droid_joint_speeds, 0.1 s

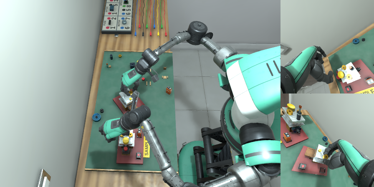R joints 100 60 -80 108 77 -66 29, 553 -184 144, 0 0 -100, 93 38 0, 10, tips 14 33 124, 24 59 125, 6 58 125, -10 41 57, -21 40 52. L joints 95 28 -62 89 55 -94 51, 606 80 213, 0 0 -100, -100 0 0, 38, tips 15 -10 114, 15 -83 115, 6 -43 74, -10 -41 66, -22 -39 60. Torso joints 218. Base. Camera 488 522 1157, 2 -57 -82, -100 -2 0

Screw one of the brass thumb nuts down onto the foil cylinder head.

[0.36, -0.45, -0.39, 0.06, -0.69, -1.08, 2.32, 1.00, 0.000, 0.000, 0.000, 0.000, 0.000, 0.000, 0.000, 0.000, 0.000, 0.002, 0.008, -0.009, -0.005, 0.010, -0.008, 0.02, -0.01, 0.00, -0.02, 0.00, -0.01, -0.01, 0.61, 0.000, 0.000, 0.000, 0.000, 0.000, 0.000, 0.000, 0.000, 0.000, 0.000, 0.000, 0.000, 0.000, 0.000, 0.000, -0.007, 0.000, 0.000, 0.00]
